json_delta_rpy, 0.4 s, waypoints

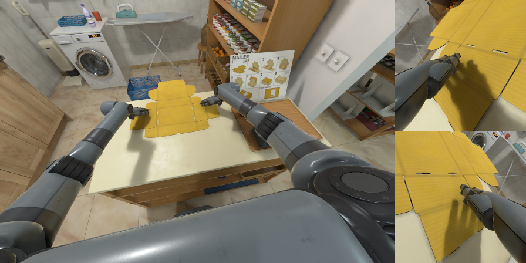R 713 -252 841, -9 -6 -99, 82 56 -11, 29, tips 58 103 74, 33 143 96, 6 155 100, -22 144 97. L 714 238 839, -8 4 -100, -90 42 9, 29, tips 58 -103 74, 33 -143 96, 6 -154 100, -22 -144 97. Base. Head -12 55. Camera 120 -15 1489, 56 -12 -82, -21 -98 0

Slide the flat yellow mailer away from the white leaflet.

{"right": {"position": {"x": -1.2, "y": -0.5, "z": -1.8}, "rotation": {"roll": -0.4, "pitch": 0.7, "yaw": 0.1}, "grip": 0.28, "thumb": {"thumb_x": -0.7, "thumb_y": 0.4, "thumb_z": 0.1}, "index": {"index_x": 0.0, "index_y": 0.1, "index_z": -0.1}, "middle": {"middle_x": 0.0, "middle_y": -5.1, "middle_z": 5.0}, "ring": {"ring_x": -0.3, "ring_y": -0.6, "ring_z": -0.6}}, "left": {"position": {"x": -1.1, "y": 0.0, "z": -2.0}, "rotation": {"roll": 0.2, "pitch": 0.7, "yaw": -0.1}, "grip": 0.28, "middle": {"middle_x": 0.0, "middle_y": 5.0, "middle_z": 5.0}, "ring": {"ring_x": -0.4, "ring_y": 0.6, "ring_z": 0.4}}, "base": {"forward": -15.5, "left": 0.0, "turn_left": 0.0}, "head": {"pan": -0.2, "tilt": -0.1}}
